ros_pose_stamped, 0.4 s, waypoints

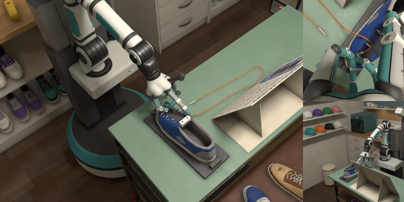R 546 34 72, 50 4 -87, -21 -96 -16, 2, tips 0 -9 133, 102 -33 138, 7 7 133, -6 6 132, -100 -32 140. Base. Camera 1087 -420 1114, -48 33 -81, 66 75 -8
pose: {position: {x: 0.5457, y: 0.0337, z: 0.0725}, orientation: {x: -0.958, y: 0.123, z: -0.254, w: 0.053}}
gripper: {position: 0.0020}
thumb: {thumb_x: 0.0000, thumb_y: -0.0085, thumb_z: 0.1328}
index: {index_x: 0.1018, index_y: -0.0330, index_z: 0.1384}
middle: {middle_x: 0.0067, middle_y: 0.0075, middle_z: 0.1335}
ring: {ring_x: -0.0061, ring_y: 0.0057, ring_z: 0.1324}
little: {little_x: -0.1002, little_y: -0.0324, little_z: 0.1398}
base: {forward: 0.0000, left: 0.0000, turn_left: 0.000}

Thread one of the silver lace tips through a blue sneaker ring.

pose: {position: {x: 0.5323, y: 0.0408, z: 0.0679}, orientation: {x: -0.957, y: 0.136, z: -0.254, w: 0.017}}
gripper: {position: 0.0000}
thumb: {thumb_x: 0.0000, thumb_y: -0.0050, thumb_z: 0.1301}
index: {index_x: 0.0988, index_y: -0.0320, index_z: 0.1405}
middle: {middle_x: 0.0034, middle_y: 0.0040, middle_z: 0.1303}
ring: {ring_x: -0.0038, ring_y: 0.0047, ring_z: 0.1307}
little: {little_x: -0.1018, little_y: -0.0327, little_z: 0.1381}
base: {forward: -0.0001, left: 0.0001, turn_left: 0.000}
